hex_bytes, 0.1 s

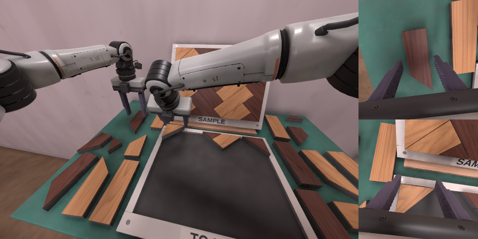R -14 312 392, 10 86 49, 98 0 -18, 75. L -205 321 479, 0 100 0, 99 0 -16, 69. Base. Camera 375, 0 60 80, 100 0 0

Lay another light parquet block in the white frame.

7E97FA8378008008007DD7FF800834800800800760800800800
